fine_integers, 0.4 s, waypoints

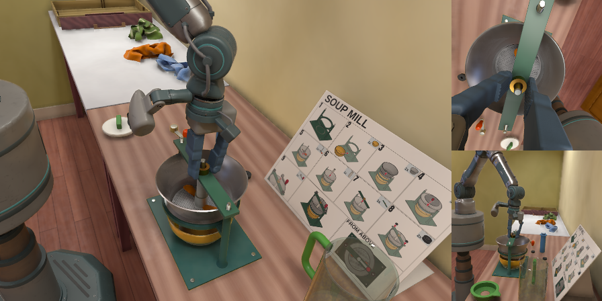R 267 -514 969, -9 4 -100, -91 40 10, 29. Camera -125 -855 1413, 66 45 -60, 61 -79 8
26722,-51411,96862,16828,-25885,-1260,2858

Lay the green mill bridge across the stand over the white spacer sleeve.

26755,-51338,96817,16818,-25873,-1150,4173
